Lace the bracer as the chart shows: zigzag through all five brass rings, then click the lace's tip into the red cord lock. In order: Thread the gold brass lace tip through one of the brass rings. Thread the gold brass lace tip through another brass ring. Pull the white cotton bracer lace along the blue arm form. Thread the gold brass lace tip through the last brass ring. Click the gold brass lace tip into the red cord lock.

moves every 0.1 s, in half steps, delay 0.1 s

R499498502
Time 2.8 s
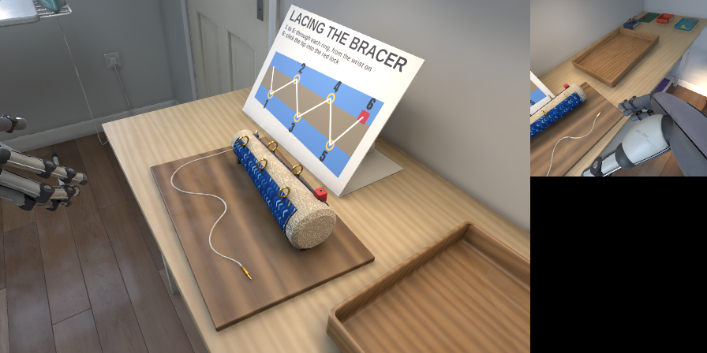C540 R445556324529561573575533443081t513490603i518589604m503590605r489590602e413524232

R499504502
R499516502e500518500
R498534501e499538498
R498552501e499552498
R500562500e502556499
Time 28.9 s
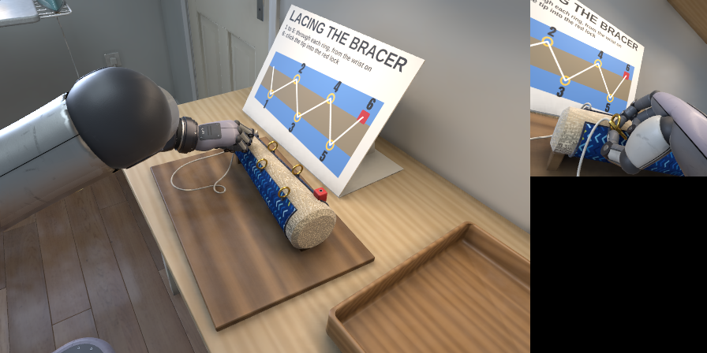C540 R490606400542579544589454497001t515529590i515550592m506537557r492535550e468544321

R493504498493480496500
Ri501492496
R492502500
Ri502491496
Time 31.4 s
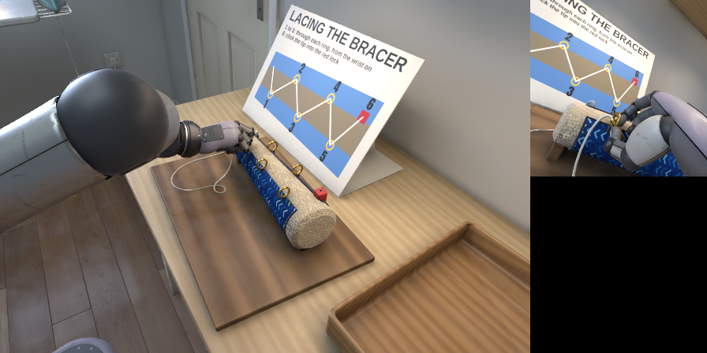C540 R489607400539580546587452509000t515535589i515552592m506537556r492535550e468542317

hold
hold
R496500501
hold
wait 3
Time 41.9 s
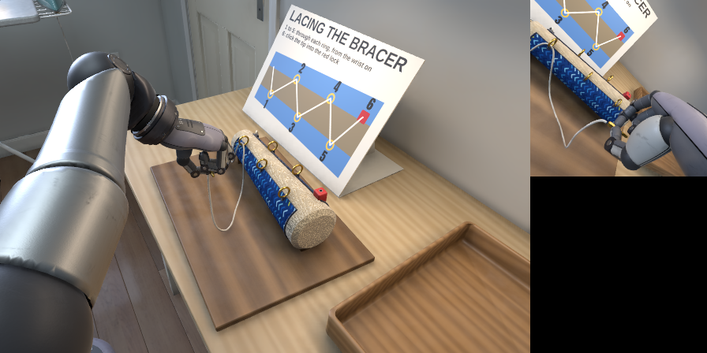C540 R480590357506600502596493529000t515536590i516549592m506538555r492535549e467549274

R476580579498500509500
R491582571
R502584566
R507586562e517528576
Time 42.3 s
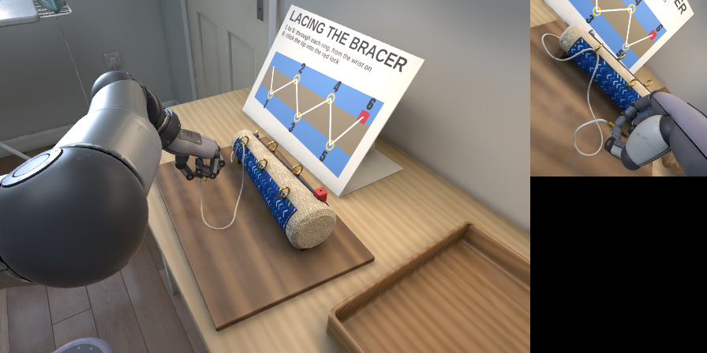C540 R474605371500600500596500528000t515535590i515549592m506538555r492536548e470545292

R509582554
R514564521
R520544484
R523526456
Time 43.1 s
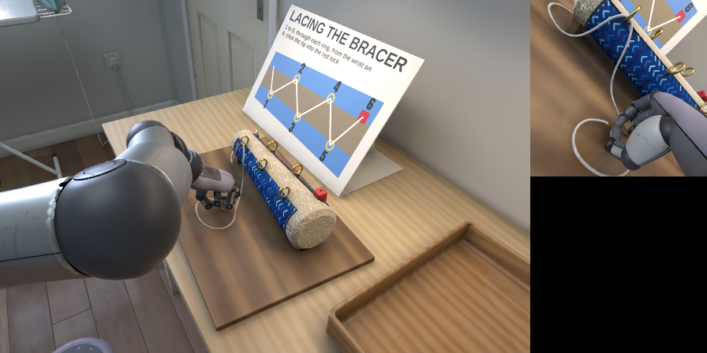C540 R480624372500600501596500529000t515535590i515549592m506537555r492535549e473552297

R499508498
hold
hold
hold
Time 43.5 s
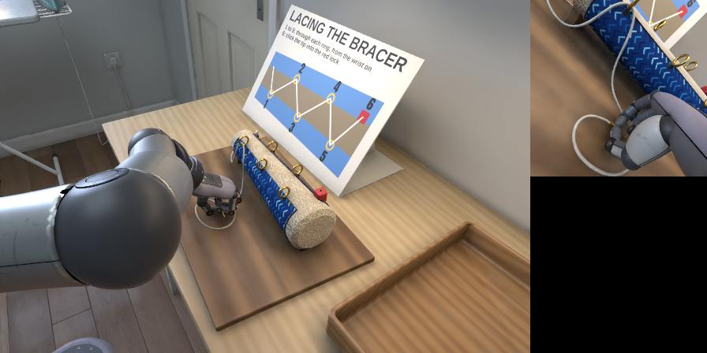C540 R481626371500600500596500529000t515535590i515549592m506537556r492535550e474553296

Rt500501500i500499500
Rt500499500i500501500
Rt500497500i500502500
Rt500496500i500504500
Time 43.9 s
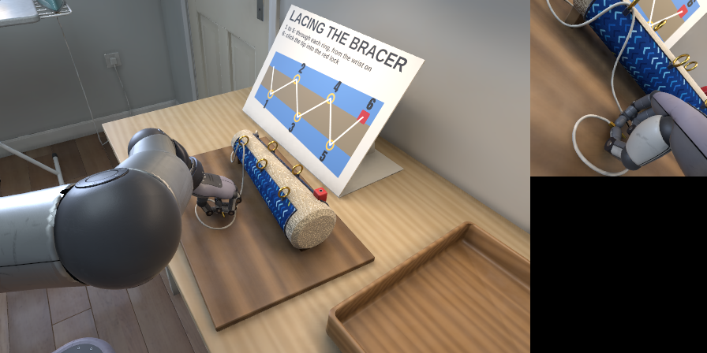C540 R480626371500600500596500529000t515535590i515550592m506537556r492535550e474553296

hold
Rt500498500i499503500
Ri499502501
Ri499502501
hold
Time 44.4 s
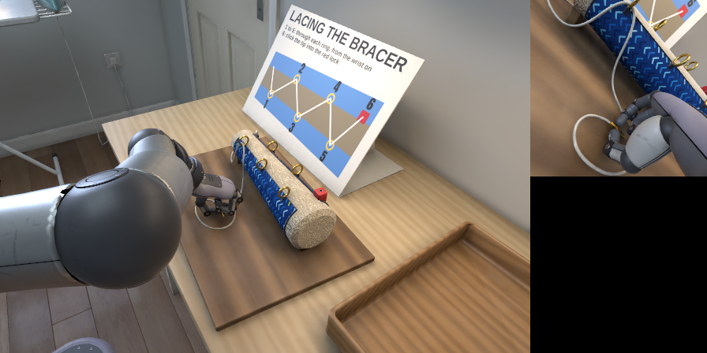C540 R480626371500600500596500529001t515531590i515553591m506537556r492535550e474553296

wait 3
R499500502i499502501
R498500507
R496500509
R496500509
hold
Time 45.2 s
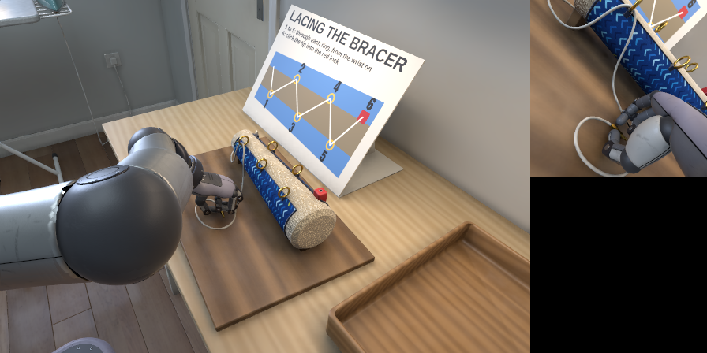C540 R480626372500600500596500529002t515531590i515554592m506537556r492535550e474553297

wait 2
Rt500502501i500496501m499500506r500499506
R497502503t500503501i501495500
Ri501495500
Rt500503500i501495500r500500501
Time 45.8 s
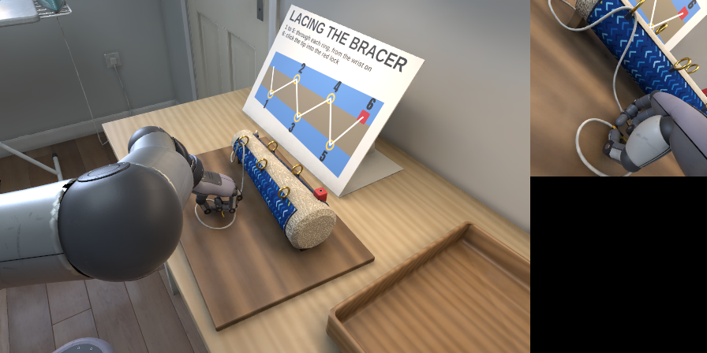C540 R480626373500600501596500529000t515532590i515552592m505536561r492534554e474553298

Ri500495500
Rt500499500i499500500
Rt500501498i500498499m500500499r500500499
Rt501502498m501500497r500500497
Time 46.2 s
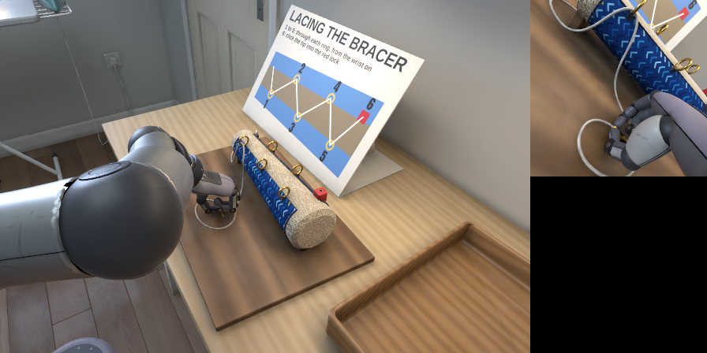C540 R480626373500600501596500529000t514533590i515549591m505537562r492534555e474553298

hold
R498500501m500500497
Rt500502499i500498499m500500497r500500498
R498498501r500500498
R498492501m500500498r500500498
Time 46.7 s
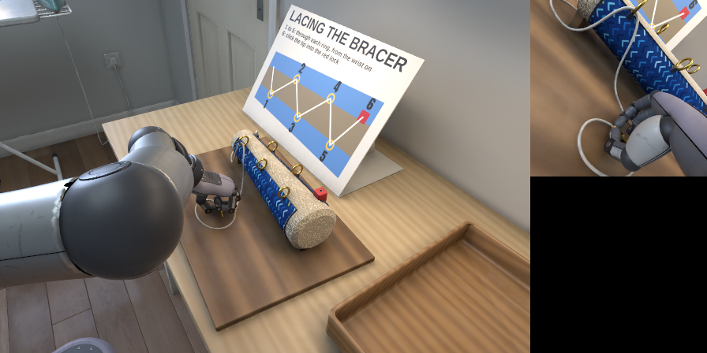C540 R480626373500600500596500529000t515534590i515548591m505537558r492534552e474553298

R498484501r500501498
R499472502
R499462502499500498500
R497440505500500494500
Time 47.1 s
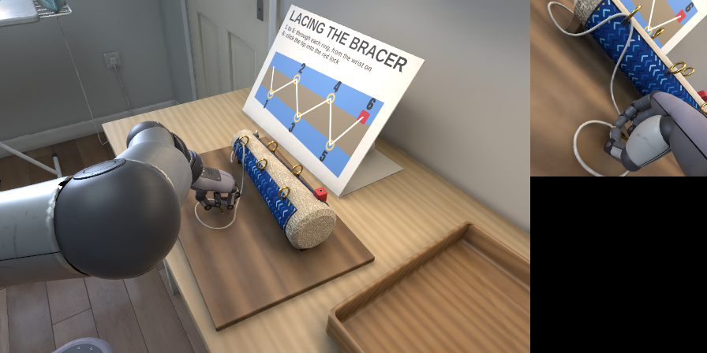C540 R480623373500600500596500529000t515534590i515548591m505537556r492535550e473552297

R496420509502500491500e491474488
R503404518504500491500
R513402525
R527406536498500501500
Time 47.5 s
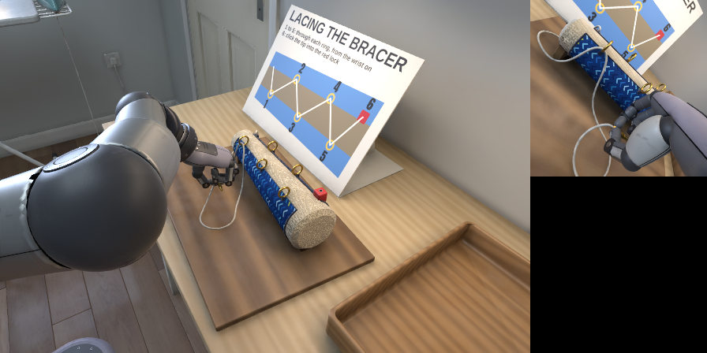C540 R481609375505600502596495529000t515534590i515548591m505537556r492535550e472547296

R537416544498498507500
R536434540498498509500
R529452531498500507500
R517472518499500504500
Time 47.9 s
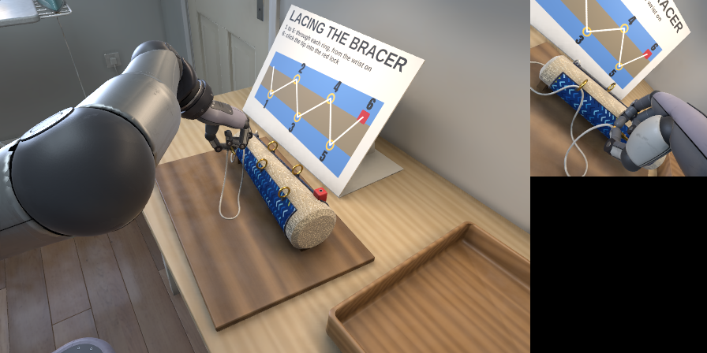C540 R487595382501600501596499529000t515534590i515548591m505537556r492535550e470542299

hold
hold
hold
R508502514499500502500
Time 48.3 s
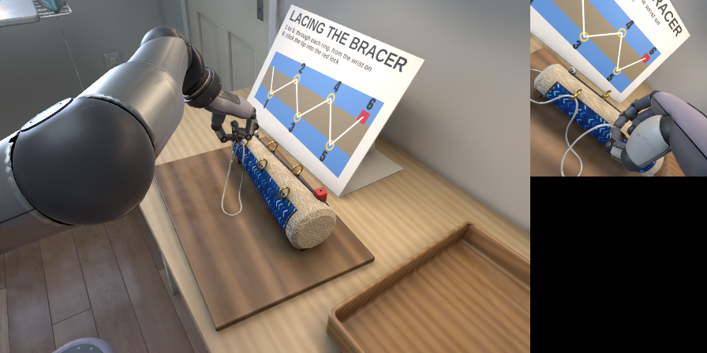C540 R489593384500600500596500529000t515534590i515548591m505537556r492535550e469541301

R519506530496500507500
R534512549493500512500
R544516561490500517500
R552516569491500519500
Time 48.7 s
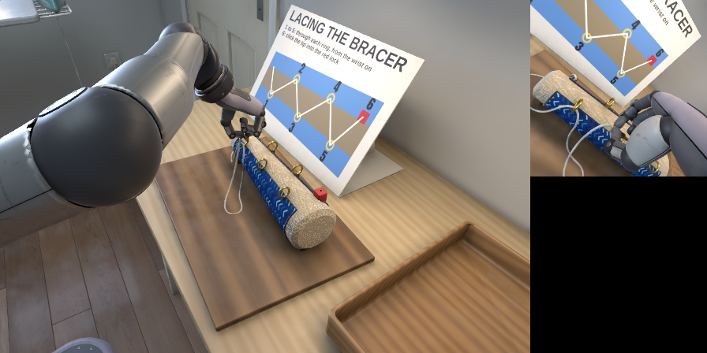C540 R493594389494600497596506529000t515534590i515548591m505537556r492535550e469542306

R553518573491500521500
R546526562492500517500
R534536547495500512500
R517538524498500507500
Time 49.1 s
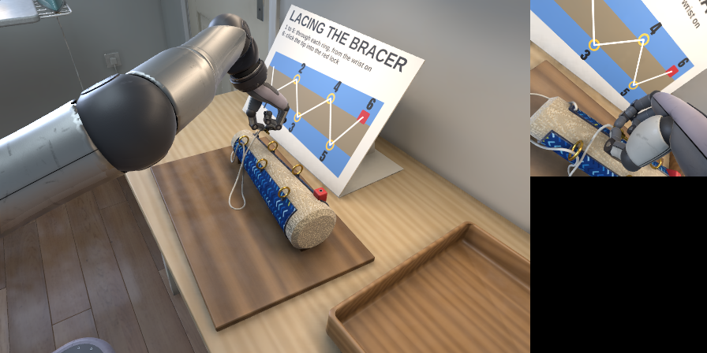C540 R502598401482598491594520528000t515534590i515548591m505537556r492535550e468546323

R506534507
R499520498
hold
hold
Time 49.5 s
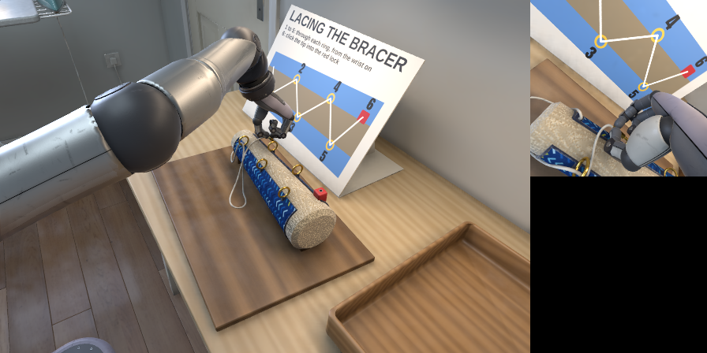C540 R503604403480597490593522528000t515534590i515548591m505537556r492535550e468551328

hold
R498498499
hold
R498498494t500501500
R502500483
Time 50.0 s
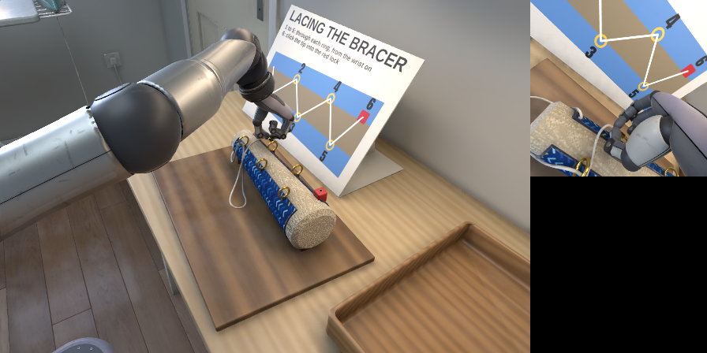C540 R503604403480598490593522528000t515534590i515548591m505537556r492535550e468551327

R504500476m500500501r500500501
R505502474
R505502480t500501500
R505502488m500500501r500500501
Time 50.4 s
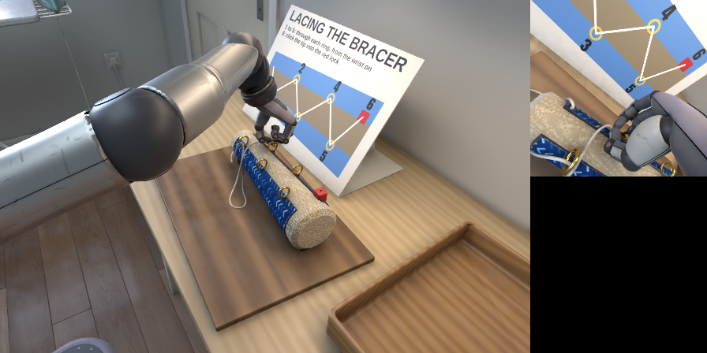C540 R504605399480598491594522528000t515534590i515548591m505537557r492535550e469550324

R507500494498502501500
R506502498498504499500m500500501
R504502501498508499500
R504500501498508499500t500500499i500499500m500500501r500499501
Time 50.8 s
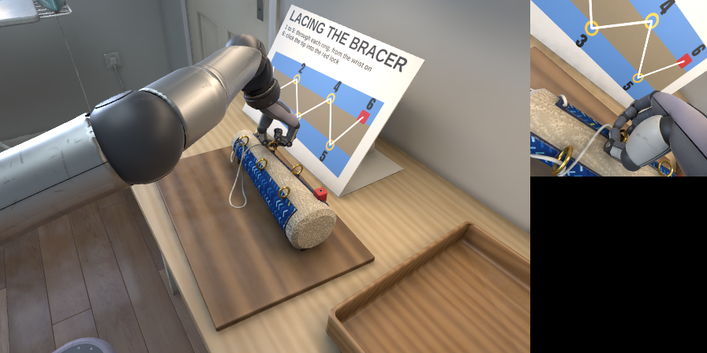C540 R506605398480597490594522526000t515533591i515548591m505536558r492535551e470551323

R504500499499508498500
R502500499500504500500
Rt500502499
hold
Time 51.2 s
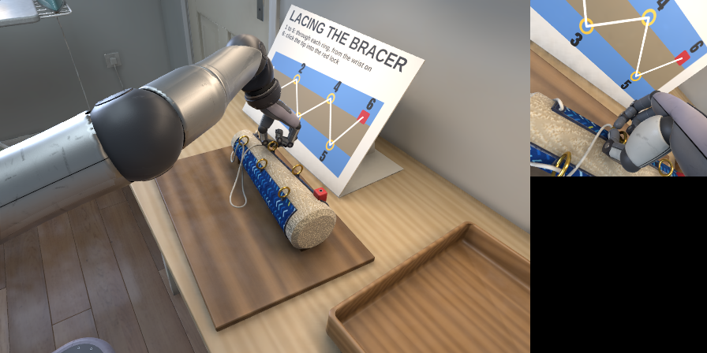C540 R506606398480598490595522522000t515532591i516547591m505536558r492534552e469551324

hold
R502500499t499502499m500500501
R504500501t499500499i500501500m500500502r500500502
R504500501t499498500i500502501r500500503
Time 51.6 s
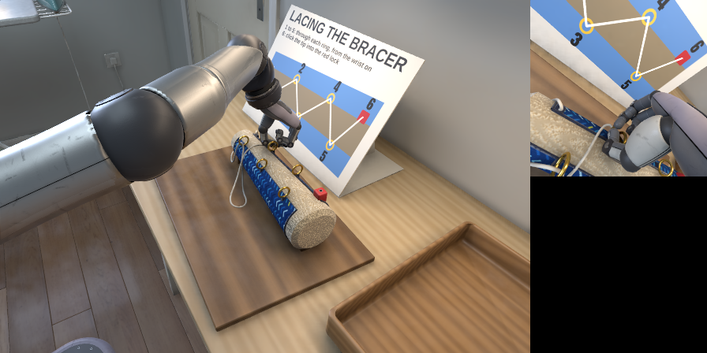C540 R507606398480597490595522523000t516532591i516547591m506536559r492534552e469551324

R504500499t499498500i500503501m500500502r500500503
Rt499498500m500500502
R501498498500502500500
R499498496500514500500
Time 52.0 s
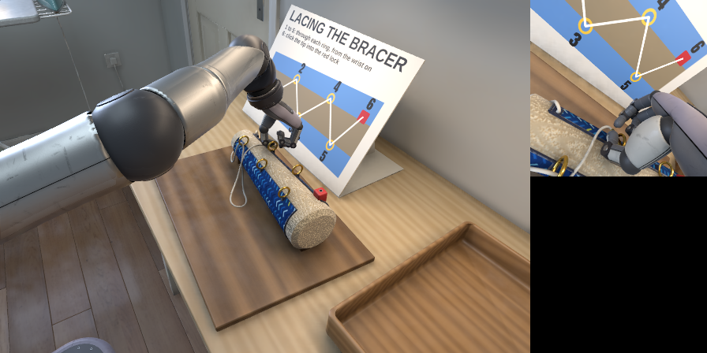C540 R507606398480597490595522523002t515528591i516550592m506536561r492534555e469551325

R498498494500528500500
R498500494500538500500t498501499
R498500494502540499500
R498500494502540499500
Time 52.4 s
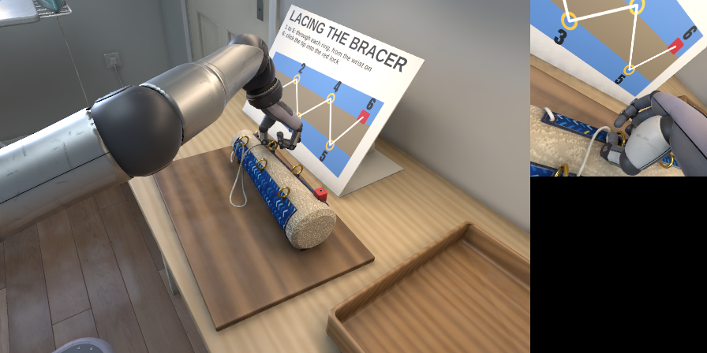C540 R507606397478597494597522506003t515528591i516550592m506536562r492534555e468551326

R498498492501540498500
R496498493501542498500t499502500
R496500495501542498500t499503500
R496500495501542498500
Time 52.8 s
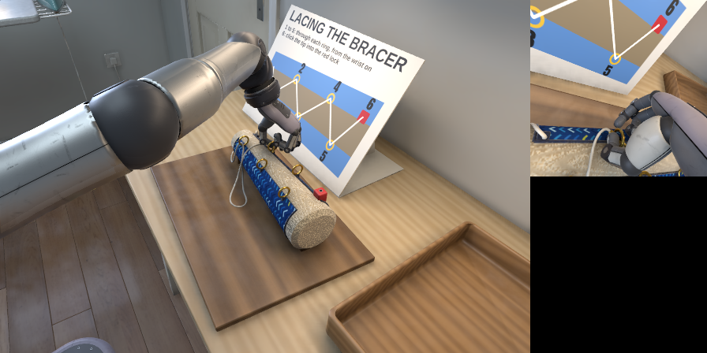C540 R507606396479598501596521481003t514528590i516550592m506536562r492534555e467550329

R496500495501540496500
R496500495501540496500
R496500495501540496500t500503499
R496502495501540496500
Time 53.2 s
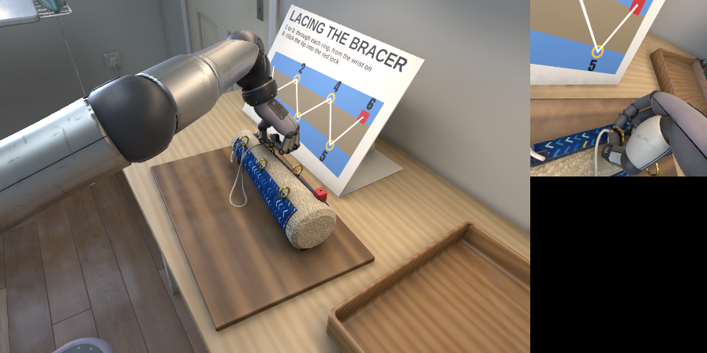C540 R507606396482598507588519457003t513528591i516550592m506536562r492534555e466550331

R496502495500538494500
R497500497501526496500t501503499
hold
R499500498500504500500
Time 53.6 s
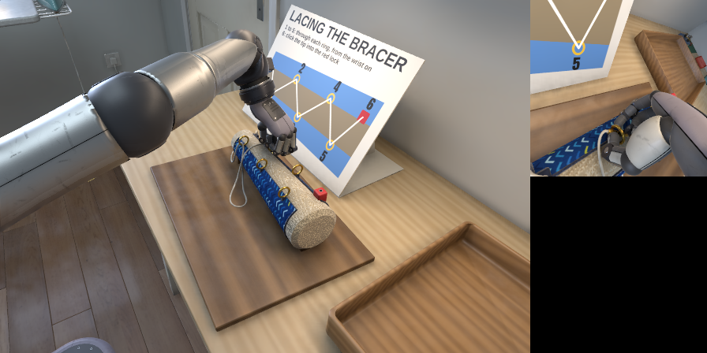C540 R506606395487599511578517440002t513528590i516550592m506536562r492534555e465551334

Rt502504500
hold
Rt502504499
hold
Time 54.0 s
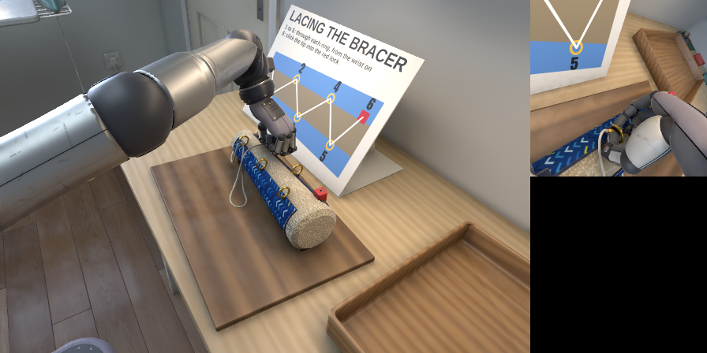C540 R506605395487599511578517439002t514529591i516550592m506536562r492534555e465551334

hold
hold
Rt501501500i500495500
Rt501500500
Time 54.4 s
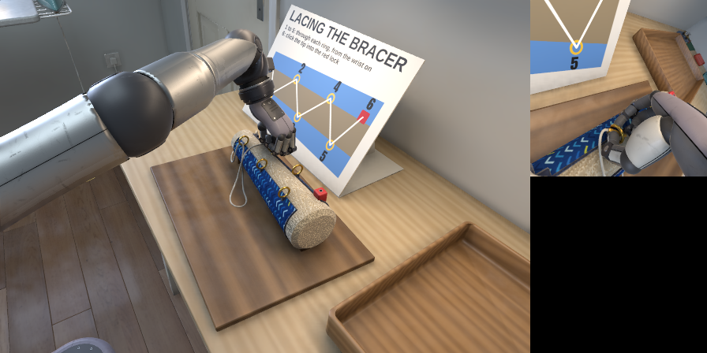C540 R506605395487599511578517439002t514529591i516550592m506536562r492534555e465551334

Rt500499500i500494500
Rt500501499i500499499
Rt501504498i501498498m500500499r500500499
Rt501505498m500500497r500500497
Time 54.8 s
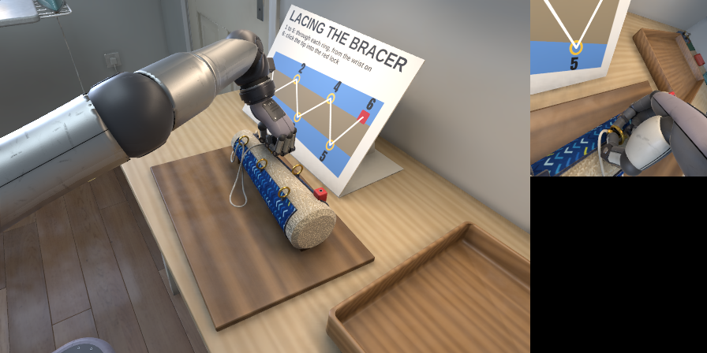C540 R506606395487599511578517439001t514527591i516545592m506536562r492534555e465551334

Ri500499499
Rm500500497
Rm500500497r500500498
Rr500500498
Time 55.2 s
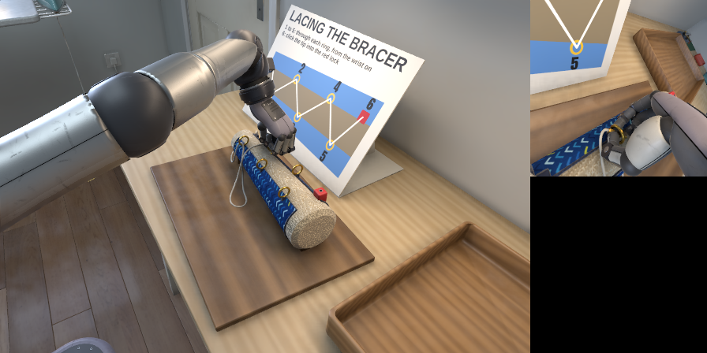C540 R506606395487599511578517440000t514528590i516544590m506536558r492534552e465551334

R498500501
Rm500501499r500501498
R496500501
hold
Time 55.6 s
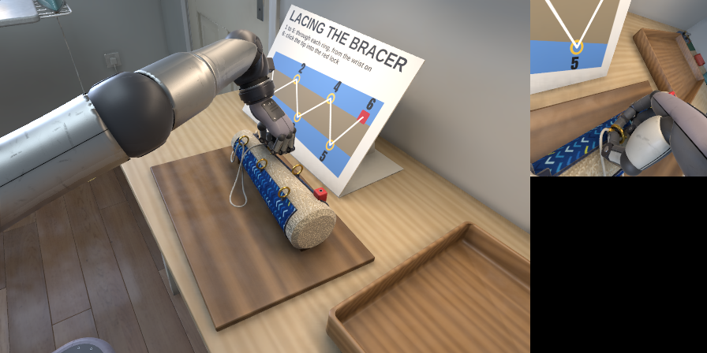C540 R506606395487599511578517440000t514529590i516544591m506537556r492535550e465551334

R496498501
hold
R496498501
Rt500501500
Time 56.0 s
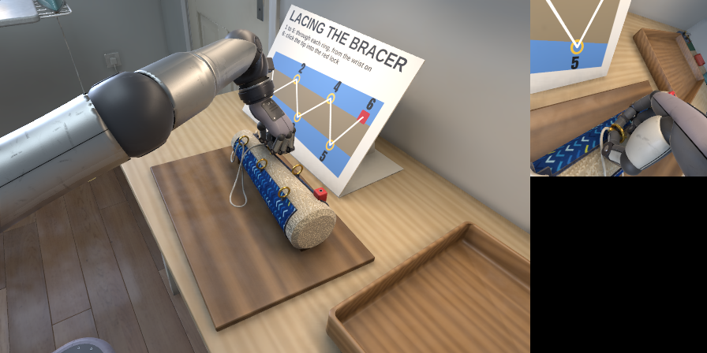C540 R506606395487599511578517440000t514530590i516545591m506537556r492535549e464551334

Rr500500501
Rm500500501
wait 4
R496500501
hold
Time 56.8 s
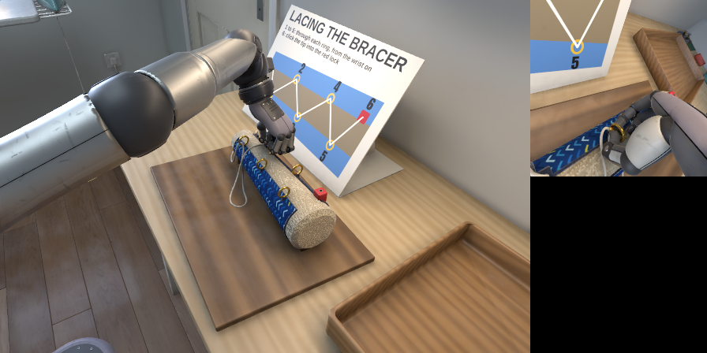C540 R506606395487599511578517440000t514529590i516545591m506537557r492535550e464551334

hold
R494498500497498497500
R489496499496496495500
R489494499496494493500
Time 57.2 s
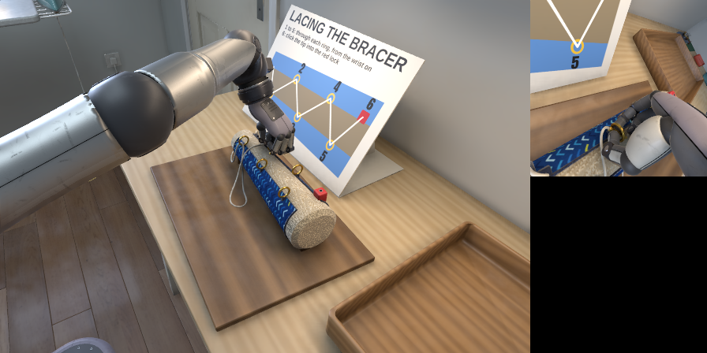C540 R506606395488599510578516440000t514529590i516545591m506537557r492535550e464551334

R489494499496492493500
R489496499495492491500t500502499
R489496499496494493500
R491496498496496495500
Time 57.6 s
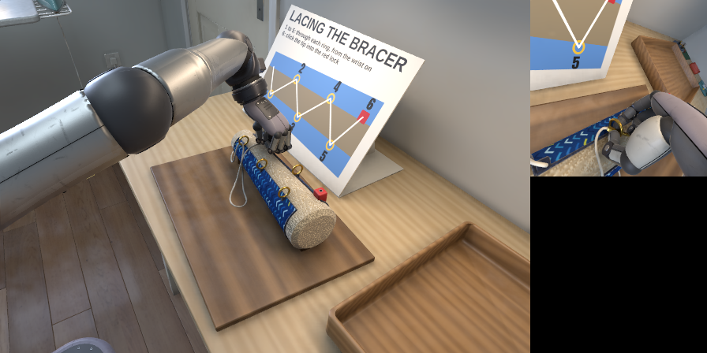C540 R504605395492599507582511443000t514530590i516546591m506537557r492535550e464549334

R491496496496496495500t500501500
R491496498
hold
hold
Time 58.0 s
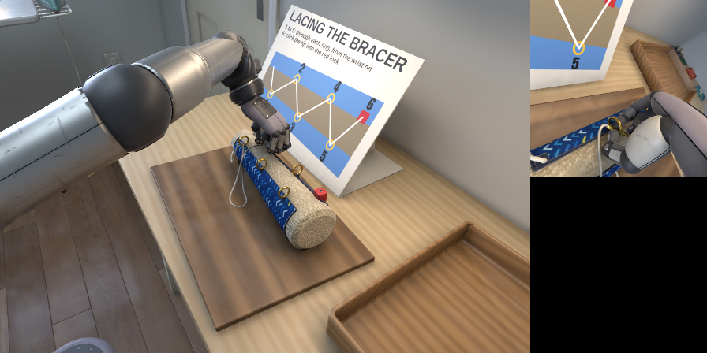C540 R504605395495600505583508445000t515530590i516547591m506537557r492535550e464548333

hold
R488498503
R485496506t500501500i500499500
R483496507t500499500i500501500
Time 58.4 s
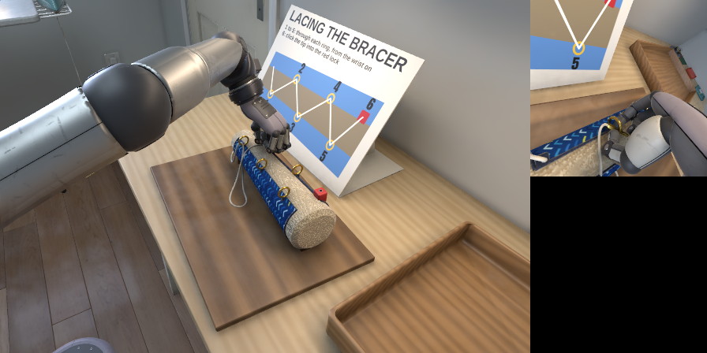C540 R504605395495600505583507445000t515531590i515547592m506537557r492535550e464548333

Rt500498500i500500499
hold
R490500503500498500500t500499500
R492500502504488501500e510502485
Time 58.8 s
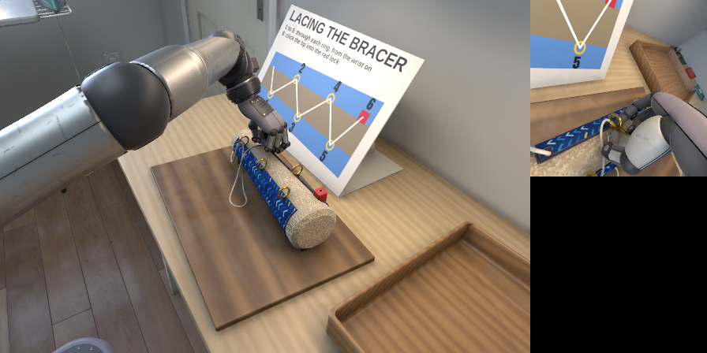C540 R503604395495600505583507445003t515529590i515552593m506537557r492535550e464548334

R492498500506478500500i501495498e514498469
R491498498509470502500i501494498
R491498498509468502500i501493498
R491498498509468502500
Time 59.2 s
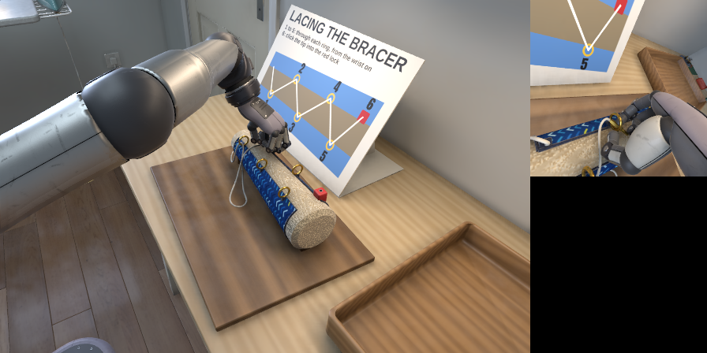C540 R503605395493599508590510457003t515529590i515552593m506537557r492535550e466547329

R491498498509468502500i501492497
R491498498509466502500
R491498498509466502500i501491497
R491498498509466502500
